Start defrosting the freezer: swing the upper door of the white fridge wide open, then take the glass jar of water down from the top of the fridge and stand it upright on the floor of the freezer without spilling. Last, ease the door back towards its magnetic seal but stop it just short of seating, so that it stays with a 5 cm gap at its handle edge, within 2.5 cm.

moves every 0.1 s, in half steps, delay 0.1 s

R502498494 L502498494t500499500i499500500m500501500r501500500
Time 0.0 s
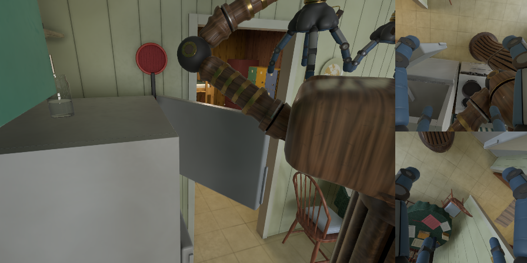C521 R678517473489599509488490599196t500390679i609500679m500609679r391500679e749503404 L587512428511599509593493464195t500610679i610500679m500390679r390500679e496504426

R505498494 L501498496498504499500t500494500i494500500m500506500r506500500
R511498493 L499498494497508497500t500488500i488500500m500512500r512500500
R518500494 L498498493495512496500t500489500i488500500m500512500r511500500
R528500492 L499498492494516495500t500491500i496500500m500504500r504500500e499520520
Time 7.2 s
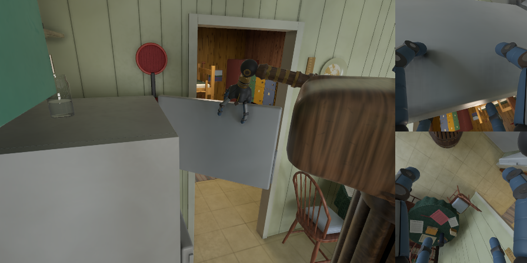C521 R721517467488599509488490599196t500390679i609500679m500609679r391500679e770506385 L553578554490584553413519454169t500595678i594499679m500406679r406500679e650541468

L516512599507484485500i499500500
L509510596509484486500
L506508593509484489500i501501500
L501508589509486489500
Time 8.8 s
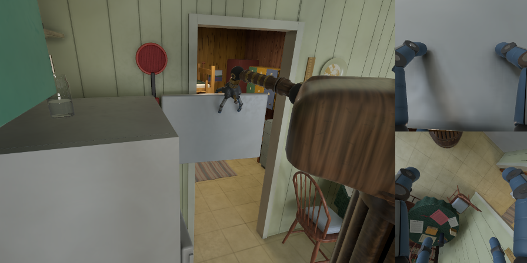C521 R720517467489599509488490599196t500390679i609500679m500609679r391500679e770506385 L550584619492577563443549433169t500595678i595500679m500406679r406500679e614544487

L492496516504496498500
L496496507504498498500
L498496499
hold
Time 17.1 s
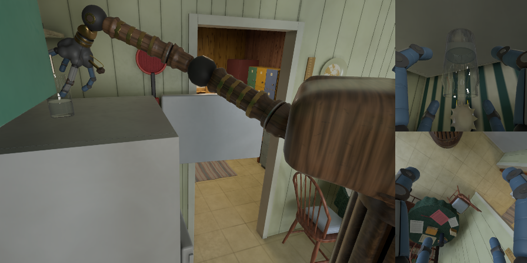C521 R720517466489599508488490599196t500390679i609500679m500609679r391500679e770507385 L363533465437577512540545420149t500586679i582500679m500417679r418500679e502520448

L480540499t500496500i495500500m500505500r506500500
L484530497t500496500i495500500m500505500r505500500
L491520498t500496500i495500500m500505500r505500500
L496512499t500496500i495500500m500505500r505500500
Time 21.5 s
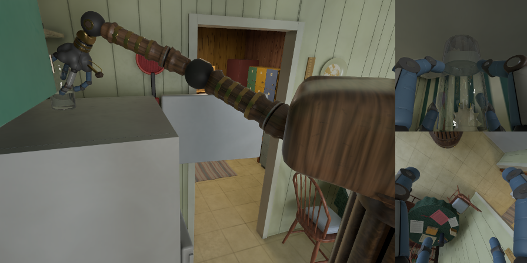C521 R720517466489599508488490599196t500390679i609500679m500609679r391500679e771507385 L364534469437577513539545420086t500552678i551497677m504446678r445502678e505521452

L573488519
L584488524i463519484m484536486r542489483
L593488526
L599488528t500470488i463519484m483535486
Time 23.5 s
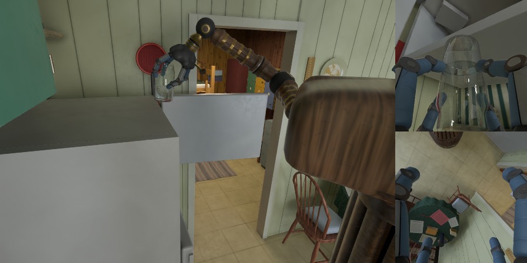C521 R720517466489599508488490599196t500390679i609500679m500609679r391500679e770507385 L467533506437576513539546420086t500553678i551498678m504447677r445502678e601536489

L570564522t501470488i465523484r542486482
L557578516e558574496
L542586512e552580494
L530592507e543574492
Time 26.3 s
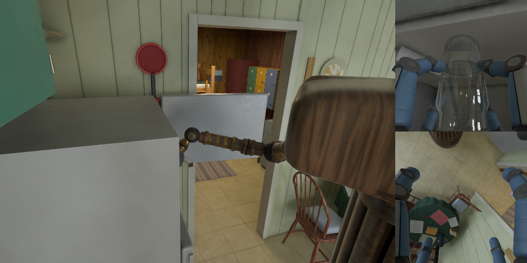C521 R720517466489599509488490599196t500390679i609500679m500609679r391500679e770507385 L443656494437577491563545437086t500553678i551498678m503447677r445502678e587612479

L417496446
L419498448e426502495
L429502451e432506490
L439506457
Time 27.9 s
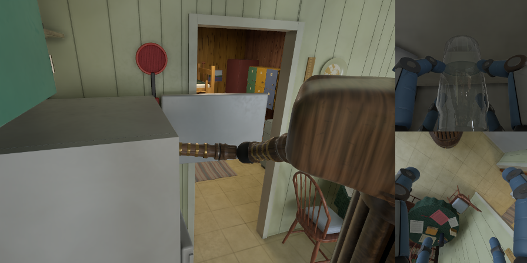C521 R720517466489599508488490599196t500390679i609500679m500609679r391500679e770507385 L411663473436577491564546438086t500552678i550497678m502446678r444501678e560613476

L504504498t500501500i500500501m500501500r501500500
L504500498i501501500m500499500r499500500
L503498497t500502500i502502500r499500500
L503496497t500502500i502502500m499499500r499500500
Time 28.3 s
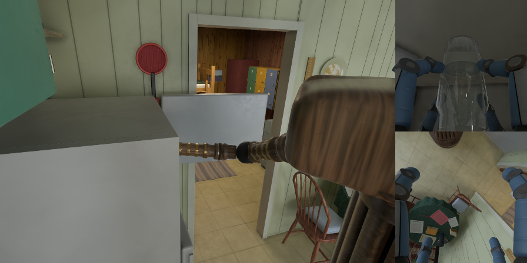C521 R720517466489599508488490599196t500390679i609500679m500609679r391500679e770507385 L412664473437577491564545438091t500554678i552496678m503444678r441502679e560613476

L503494497t500502500i502502500m499499500r499500500
L503492497t500509501i512502500m498492500r493499500
L503490497t500517501i520503500m497484500r486498500
L503490497t500520500i522502500m498479500r479498499
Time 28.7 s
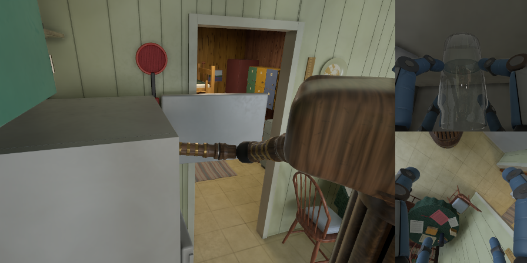C521 R720517466489599508488490599196t500390679i609500679m500609679r391500679e771507385 L412663473437577491564545438101t500561678i559498678m501439678r436501679e560612476

L503492497t500518500i520501500m499481500r481499499
Lt500514500i515500500m500485500r486500500
L501498496r494500500
hold
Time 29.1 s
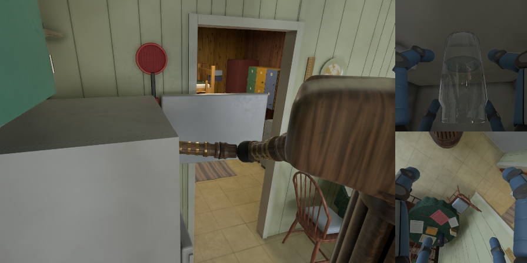C521 R720517466489599508488490599196t500390679i609500679m500609679r391500679e770507385 L412662474436577491564546438146t500583679i582500678m500417679r415500679e560612477

Lt500502500
hold
hold
L509492495t500506500i507500500m500494500r494500500
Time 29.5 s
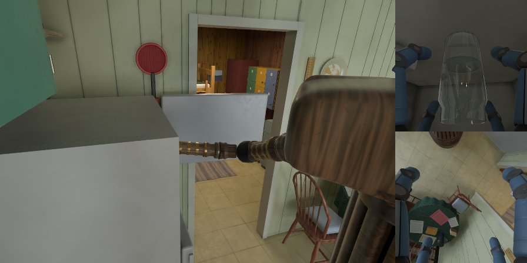C521 R720517466489599508488490599196t500390679i609500679m500609679r391500679e770507385 L412662473436577491564545438152t500586679i585500678m500415679r414500679e560612477

L518488497t500511500i512500500m500488500r489500500
L533480499t500515500i516500500m500484500r484500500e530506504
L546474502t500512500
L558468502
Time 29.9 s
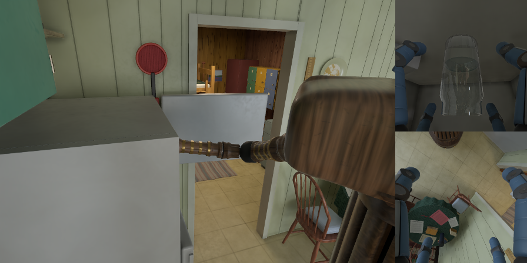C521 R720517466489599508488490599196t500390679i609500679m500609679r391500679e770507385 L418658474436577491564546438181t500601679i600500679m500400679r400500679e567613478

L570464506
L582458511t500499500
L591456516t500499500
L593456523e585494501
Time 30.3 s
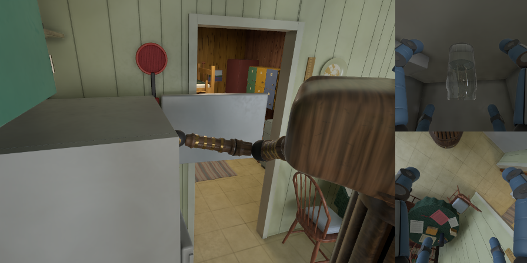C521 R720517466489599508488490599196t500390679i609500679m500609679r391500679e770507385 L436650477436576491563546438184t500602679i602500679m500398679r398500679e584611480

L591458532498500499500
L588460542
L585462548
L582462555498502499500
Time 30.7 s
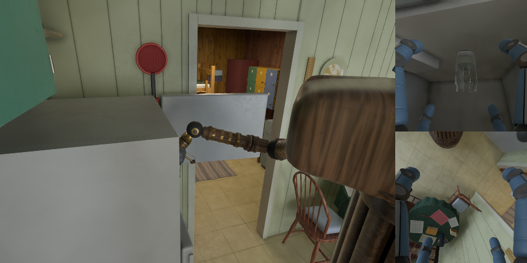C521 R720517466489599508488490599196t500390679i609500679m500609679r391500679e770507385 L456641486436576491563546438184t500602679i602500679m500398679r398500679e602608479

L579460558498504499500e565482494
L576456558500506497500e558482493
L573454559501510498500
L570448556501514498500
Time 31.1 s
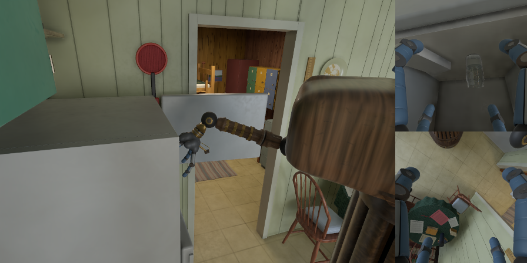C521 R720517466489599508488490599196t500390679i609500679m500609679r391500679e770507385 L473632500436577495560545434184t500602679i602500679m500398679r398500679e615604478

L567440554498518499500
L561432551498524499500
L557426547501530498500
L552420541501534498500e534458500
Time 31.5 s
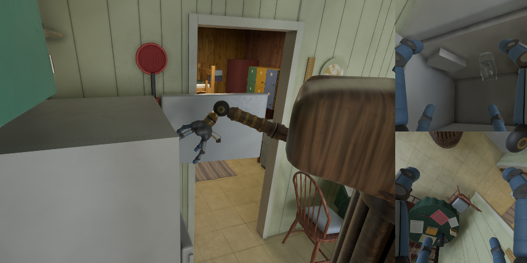C521 R721517466489599508488490599196t500390679i609500679m500609679r391500679e770507385 L488618513437577506547545424184t500602679i602500679m500398679r398500679e626595478

L546414536501534498500e526454503
L544412534501534498500e525448505
L541410535498534499500e520444507
L540410533498530499500e515440507
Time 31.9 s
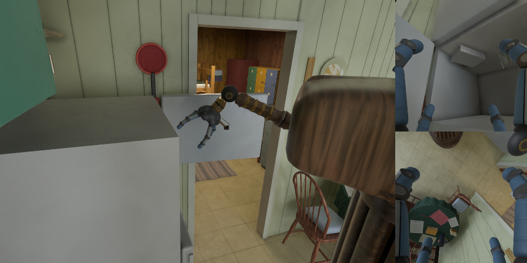C521 R721517466489599508488490599196t500390679i609500679m500609679r391500679e770507385 L499596523442578524523544413184t500602679i602500679m500398679r398500679e631583479

L540410533501528498500e513440506
L540410536501528498500
L540412539501526498500
L542412543500524500500
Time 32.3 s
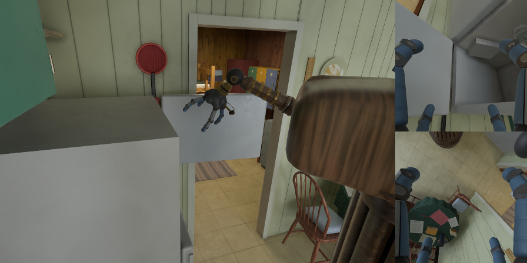C521 R721517466489599508488490599196t500390679i609500679m500609679r391500679e770507385 L507578532448578534507544410184t500602679i602500679m500398679r398500679e633568480

L542416546500524500500
L544420550503524500500e502452501
L543424554503522500500
L544432560501522498500
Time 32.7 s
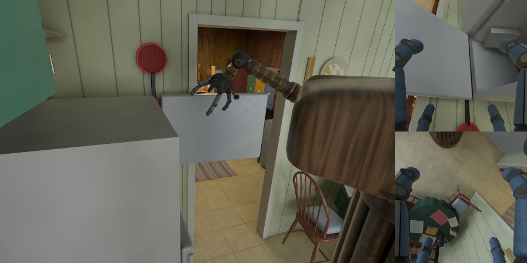C521 R721517466489599509488490599196t500390679i609500679m500609679r391500679e770507385 L517561544455578543491544411184t500602679i602500679m500398679r398500679e633555480

L546438567501524498500
L545448574503524500500
L543458580503524500500
L542472587503522500500e482482506
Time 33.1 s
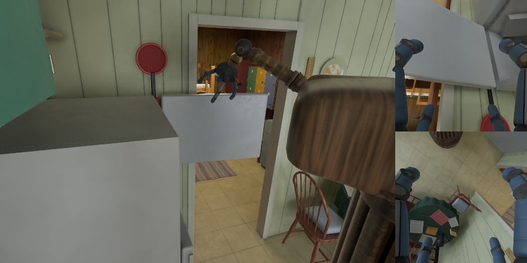C521 R721517466489599509488490599196t500390679i609500679m500609679r391500679e770507385 L528549562464579550475544414184t500602679i602500679m500398679r398500679e631545481

L541482591506522499500e475494511
L540494593506522499500e477492509
L538502592506520499500e473490511
L537508593506518499500e468498513
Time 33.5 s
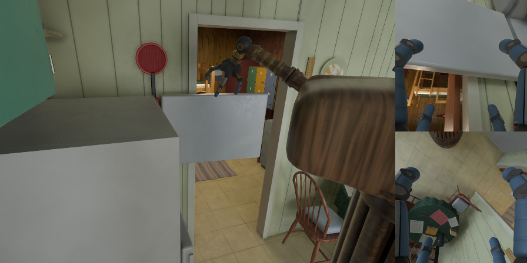C521 R721517466489599509488490599196t500390679i609500679m500609679r391500679e770507385 L537547583472578557462545419184t500602679i602500679m500398679r398500679e626542483

L537514593506518499500e464500515
L535520592506518499500e456502518
L534528591506518499500e453506518
L532538587506518499500e451510519
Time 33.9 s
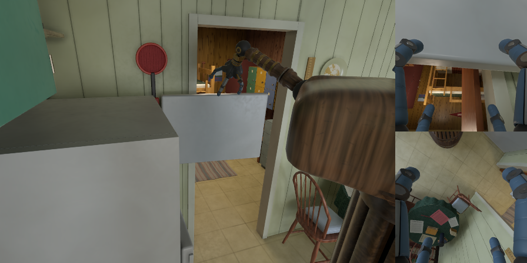C521 R720517466489599509488490599196t500390679i609500679m500609679r391500679e770507385 L546551605480577561452546426184t500602679i602500679m500398679r398500679e617541486

L529548581506516499500e446516520
L523566563504512498500e460530514
L515578541504508498500e478540510
L507582519e498548506
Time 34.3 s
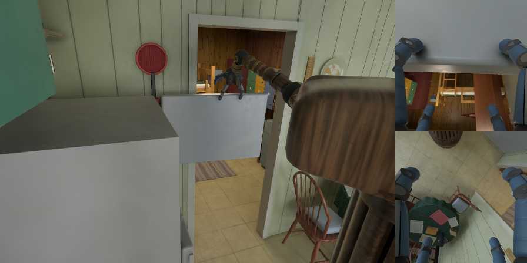C521 R720517466489599509488490599196t500390679i609500679m500609679r391500679e770507385 L551565621487576563445548431185t500602679i603500678m500398679r398500679e609546489

L503574503i499500501e509548502
L504558493e510542501
L503546490
L500530487
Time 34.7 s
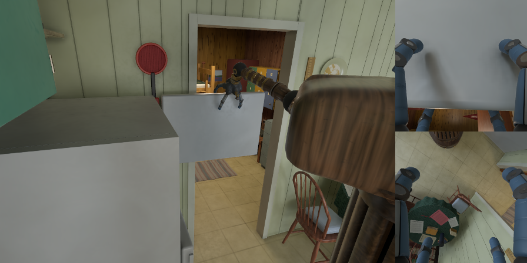C521 R721517466489599508488490599196t500390679i609500679m500609679r391500679e770507385 L552580621487575564445548432185t500602679i603500679m500398679r398500679e612555489

L502516486
L502510488
Lm501502501r501501501
Lm501502501r502501501
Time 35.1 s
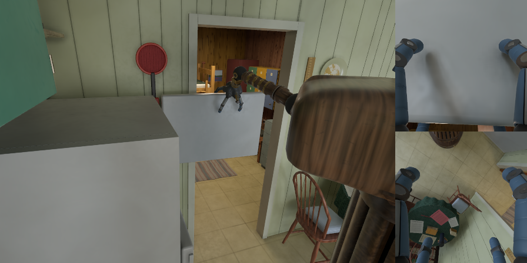C521 R720517466489599509488490599196t500390679i609500679m500609679r391500679e770507385 L552583620487575564445549432185t500602679i602500679m500397679r397500679e614557488

hold
hold
hold
L501494493
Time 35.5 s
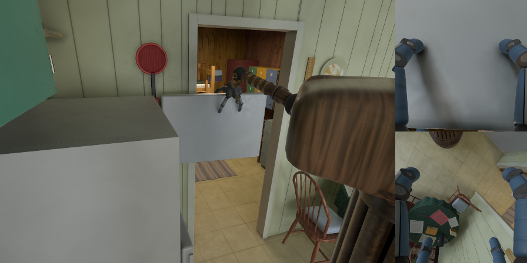C521 R720517466489599508488490599196t500390679i609500679m500609679r391500679e770507385 L552583620487575564445548432185t500602679i603500679m500398679r398500679e614557488

L502492494
hold
L501496496
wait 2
L503498487499502502500
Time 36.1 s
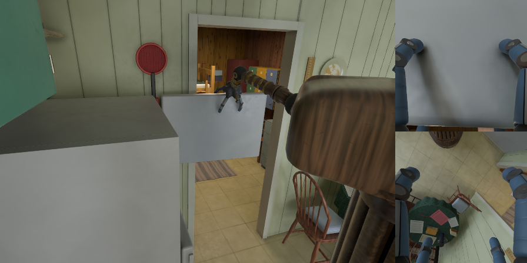C521 R720517466489599508488490599196t500390679i609500679m500609679r391500679e770507385 L552582620487575564445548432185t500602679i603500679m500398679r398500679e614556488

L505498478499504502500
L510496469497504503500
L513494459496506505500
L515494448496506505500
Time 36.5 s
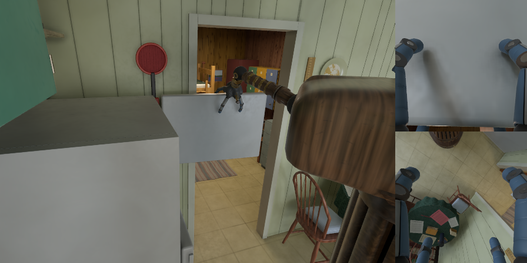C521 R720517466489599508488490599196t500390679i609500679m500609679r391500679e770507385 L553582616487576564442546433185t500602679i603500679m499397679r398500679e619557486

L516498438495508506500
Re496504507 L518496426494510508500e547520482
L515494416492512509500e546522479
L513492407491514511500m502501500
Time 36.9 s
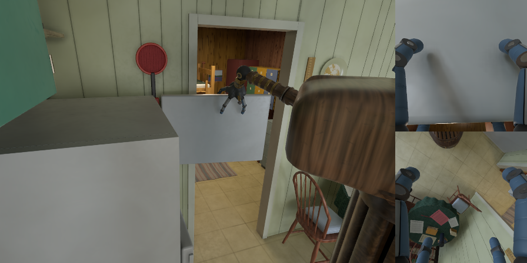C521 R720517466489599508488490599196t500390679i609500679m500609679r391500679e770506385 L556582602488578562436541436186t500602679i603500679m499397679r398500679e631560482

L509490398493514512500
L505490395491514514500
L498488394490514512500e538518477
L492486394490514512500m502501500e528516482
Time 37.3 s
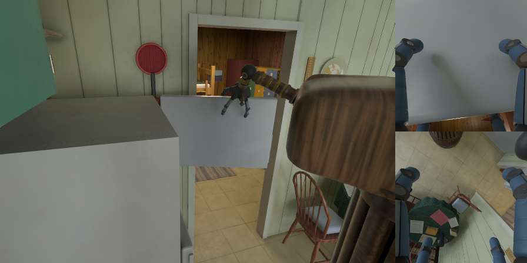C521 R721517466489599508488490599196t500390679i609500679m500609679r391500679e770506385 L558580580487579560425532442185t500602679i603500679m500397679r398500679e642563475

L486484395491514514500m501501500e524512484
L482484397491514514500m500501500e520512485
L478484398491514514500e509510492
L472484399491514514500
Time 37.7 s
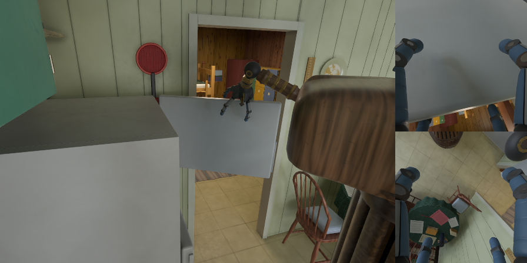C521 R721517466488599508488490599196t500390679i609500679m500609679r391500679e770506385 L555577557486581557417521449184t500602679i603500679m500398679r398500679e647566472

L467482399491514514500
L463482404493514515500e504484498
L460482407493516515500m501500501e508464496
L458480410492516516500e507452498
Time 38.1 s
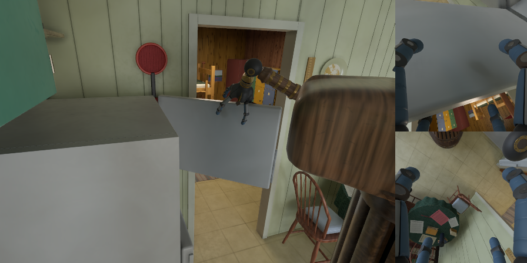C521 R721517466488599508488490599196t500390679i609500679m500609679r391500679e770507385 L548574536483581555410509458184t500602679i603500679m500398679r398500679e649562471

L455480413492514516500e505450497
L454482417492514516500
L452482423490514518500
L450484429490514518500e486466507
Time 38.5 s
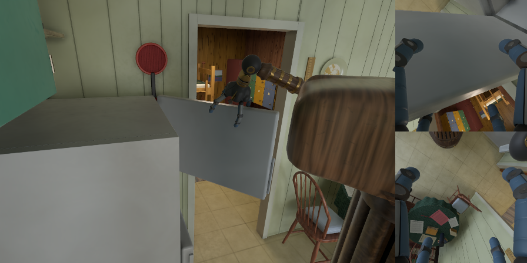C521 R721517466488599509488490599196t500390679i609500679m500609679r391500679e770507385 L537569515478582553405494471185t500602679i603500679m500398679r398500679e646553473

L449484434490514518500m500500499e489454504
L450482435490514518500m500500499
L449482439490514518500
L448486444489514517500
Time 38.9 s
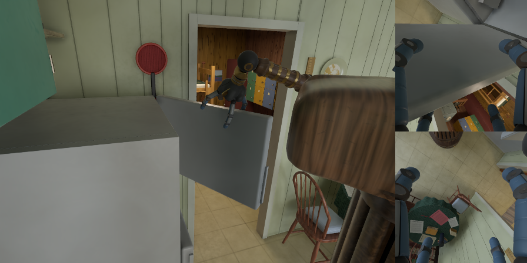C521 R721517466488599508488490599196t500390679i609500679m500609679r391500679e770507385 L527566503473582551404480481185t500602679i603500679m500398679r398500679e641544476

L450486448487514518500
L452486452487514518500
L453486453489514517500
L453486456489512517500e465504517
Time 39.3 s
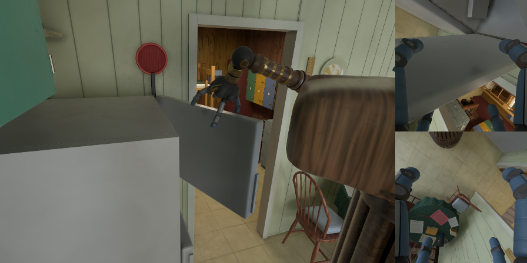C521 R721517466488599509488490599196t500390679i609500679m500609679r391500679e770507385 L516563492468583546406466495185t500602679i603500679m500398678r398500679e631541480

L454486459489512517500e465508517
L455488463488512514500m500500501
L459490465488512514500
L460490467488512514500
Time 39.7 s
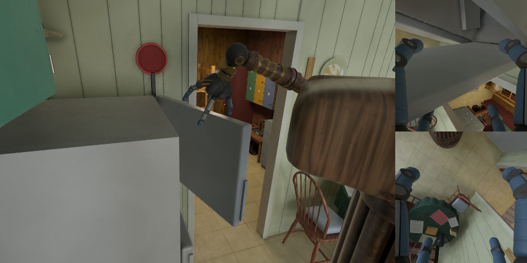C521 R720517466489599509488490599196t500390679i609500679m500609679r391500679e770507385 L505561483462582542411454510185t500602679i603500679m500397679r398500679e622540484

L462488471488510511500
L465490473489510509500m501501500
L466492475491510511500
L468492476491508511500
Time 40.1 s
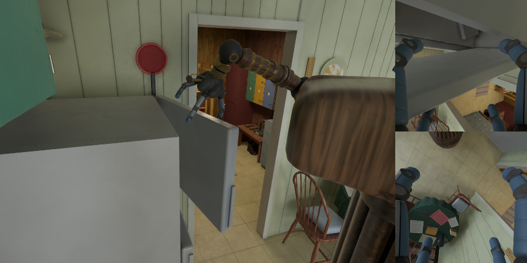C521 R720517466489599509488490599196t500390679i609500679m500609679r391500679e770507385 L497559478459583539416449520185t500602679i603500679m500398679r398500679e614537486

L470492477491506508500
L473492480492506506500e475510508
L474492481492506506500e481510507
L477494484492506506500e486506504
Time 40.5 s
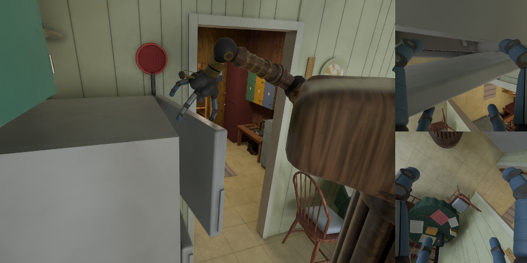C521 R720517466488599509488490599196t500390679i609500679m500609679r391500679e770507385 L490558474456583536421446528185t500602679i603500679m500398679r398500679e607537488

L479494485495506506500
L480494486496504505500
L485494487496502505500
L489496488496502505500
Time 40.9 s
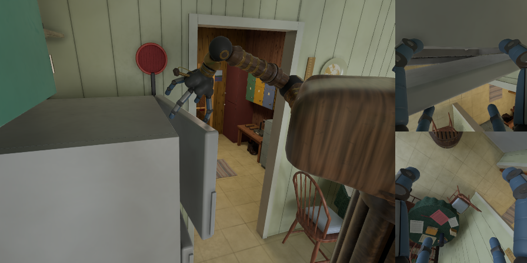C521 R720517466489599508488490599196t500390679i609500679m500609679r391500679e770507385 L485557471455583533424444533185t500602679i603500679m500398679r398500679e603537489

L491496489497504503500
L492496491
L492496491497502500500
hold
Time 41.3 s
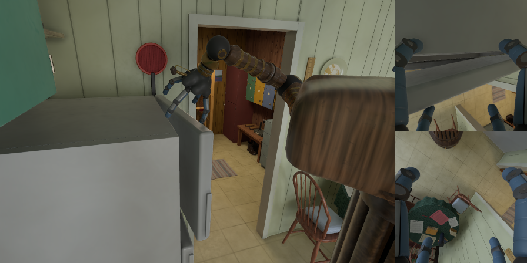C521 R720517466489599508488490599196t500390679i609500679m500609679r391500679e770507385 L483556470454582533426444536185t500602679i603500679m500398679r398500679e601536489

hold
hold
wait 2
L501498496
L501500496
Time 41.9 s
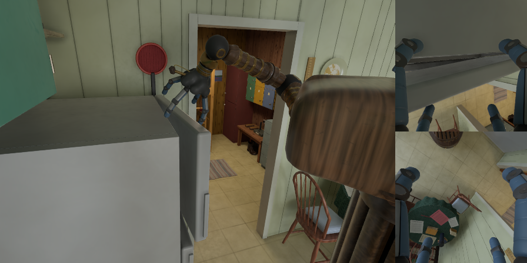C521 R720517466489599508488490599196t500390679i609500679m500609679r391500679e770507385 L483556470454583532426444537185t500602679i603500679m500398679r398500679e601536489

hold
hold
hold
L499498494t500506500i506500500m500494500r494500500
L497498495t500508500i507500500m500493500r492500500
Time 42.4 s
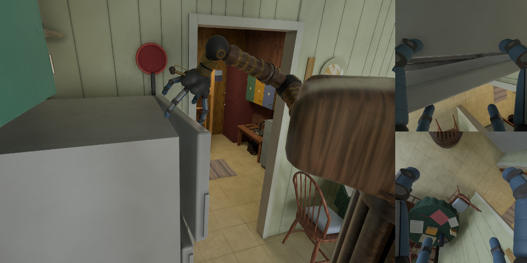C521 R720517466489599508488490599196t500390679i609500679m500609679r391500679e770507385 L482557470454583532426444537192t500606679i606500679m500394679r395500679e601536489

L495498493t500506500m500494500
L494498492
hold
L498498493
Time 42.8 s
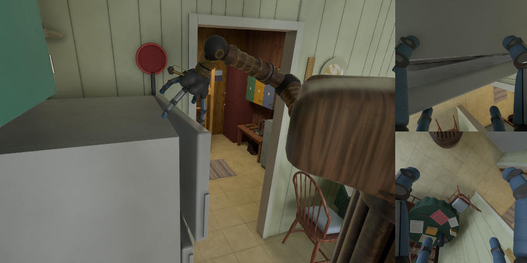C521 R720517466489599508488490599196t500390679i609500679m500609679r391500679e770507385 L481557469454583532426444537195t500610679i610500679m500390679r390500679e599535489

L504494495
L511490499
L518484500
L523476501
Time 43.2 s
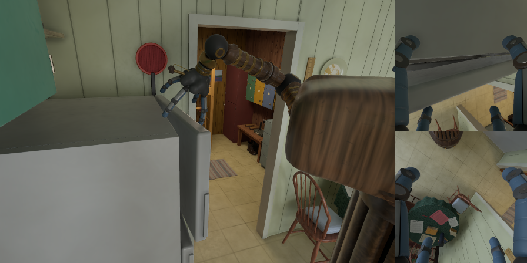C521 R720517466489599508488490599196t500390679i609500679m500609679r391500679e770507385 L483555470454583532426444537195t500610679i610500679m500390679r390500679e601535489

L526468501
L527460499e528498495
L530450499e526494493
L531442500500500500500
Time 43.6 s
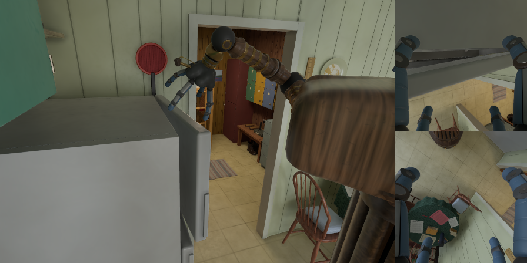C521 R720517466489599508488490599196t500390679i609500679m500609679r391500679e770507385 L489546471454583532426444537195t500610679i610500679m500390679r390500679e606532487

L531438500
L531440497
L528446497e537468481
L523454498e542460475
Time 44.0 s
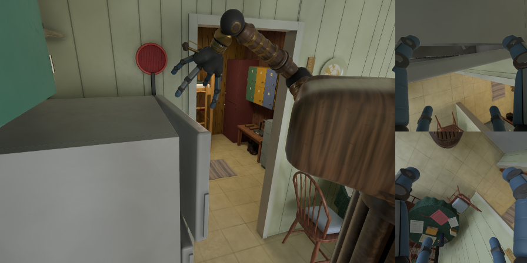C521 R720517466489599508488490599196t500390679i609500679m500609679r391500679e770507385 L496534471453583532426444537195t500610679i610500679m500390679r390500679e611525484

L518460497e535470480
L515468494
L510478498
L504486498
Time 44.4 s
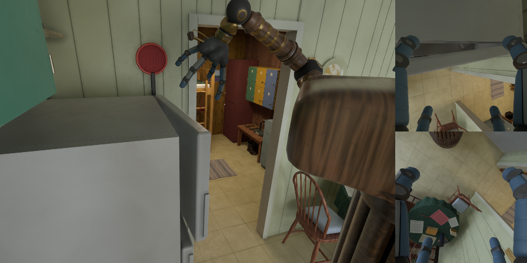C521 R721517466489599509488490599196t500390679i609500679m500609679r391500679e770507385 L499526472454583532426444537195t500610679i610500679m500390679r390500679e615519480

L503492497
hold
hold
hold
L499498494
